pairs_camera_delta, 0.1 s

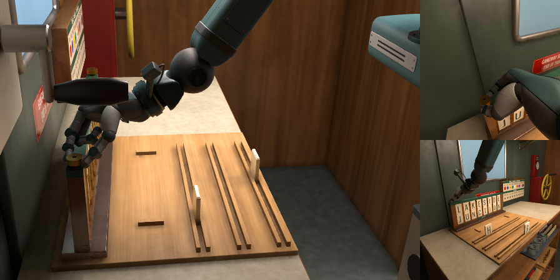R -216 26 834, -41 85 -32, -86 -24 46, 10, tips 13 28 124, 15 62 125, 6 44 64. Base. Camera 597, 3 -90 -43

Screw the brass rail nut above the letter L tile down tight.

position x=-2 y=+1 z=-4 rotation rx=+14.1 ry=-5.1 rz=-8.6 grip=-10 thumb thumb_x=+4 thumb_y=+7 thumb_z=-2 index index_x=+2 index_y=-8 index_z=-2 middle middle_x=+0 middle_y=+0 middle_z=-1 | base forward=+0 left=+0 turn_left=+0.0
